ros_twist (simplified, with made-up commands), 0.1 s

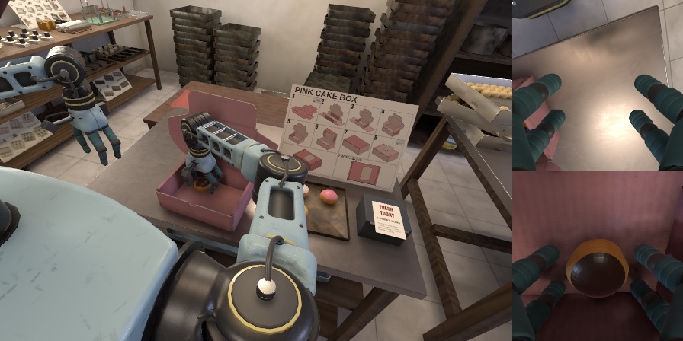R 528 38 873, 5 3 -100, 8 100 4, 63, tips 19 -40 131, 19 40 131, -19 40 131, -19 -40 131. L 419 268 1019, 0 0 -100, 34 94 0, 62, tips 18 39 131, 19 -39 131, -19 -39 131, -19 39 131. Base. Camera -1 -233 1447, 74 14 -66, 25 -97 8

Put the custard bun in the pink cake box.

right_twist: {linear: {x: 0.001, y: 0.000, z: 0.056}, angular: {x: 0.00, y: 0.00, z: 0.00}}
right_gripper: {position: 0.062}
right_thumb: {thumb_x: 0.000, thumb_y: 0.000, thumb_z: 0.000}
right_index: {index_x: 0.000, index_y: 0.000, index_z: 0.000}
right_middle: {middle_x: 0.000, middle_y: 0.000, middle_z: 0.000}
right_ring: {ring_x: 0.000, ring_y: 0.000, ring_z: 0.000}
left_twist: {linear: {x: 0.000, y: 0.000, z: 0.000}, angular: {x: 0.00, y: 0.00, z: 0.00}}
left_gripper: {position: 0.062}
left_thumb: {thumb_x: 0.000, thumb_y: 0.000, thumb_z: 0.000}
left_index: {index_x: 0.000, index_y: 0.000, index_z: 0.000}
left_middle: {middle_x: 0.000, middle_y: 0.000, middle_z: 0.000}
left_ring: {ring_x: 0.000, ring_y: 0.000, ring_z: 0.000}
cmd_vel: {linear: {x: 0.000, y: 0.000}, angular: {z: 0.00}}
